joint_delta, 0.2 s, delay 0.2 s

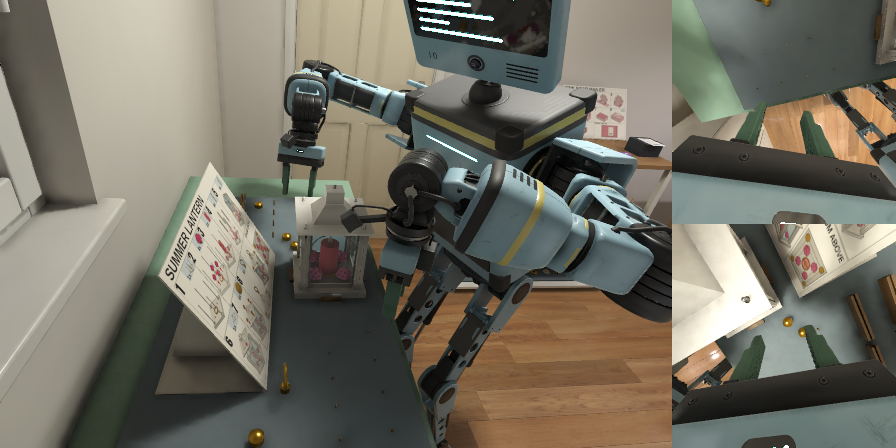R joints 126 55 -101 122 -84 73 -166, 438 -199 1048, 16 20 -97, 79 -62 1, 55. L joints 118 52 -85 102 98 -101 2, 483 279 1093, 0 0 -100, -76 -65 0, 47. Torso joints 463. Base. Camera 827 648 1514, -45 -74 -51, -88 47 8

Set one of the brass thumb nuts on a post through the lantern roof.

R433507458507410429499500 L507501504502503495502500 T497 B500500500
